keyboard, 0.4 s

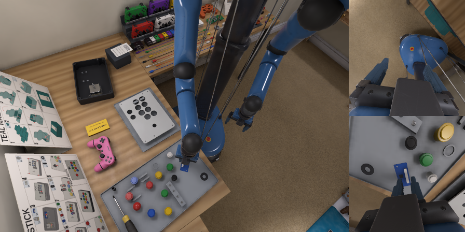R 121 896 250, 0 100 0, -97 0 23, 22. L 421 942 465, 0 100 0, -89 0 45, 94. Base. Camera 1734, 7 88 47, 100 -8 0

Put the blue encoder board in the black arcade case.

R> d2 f31 w1
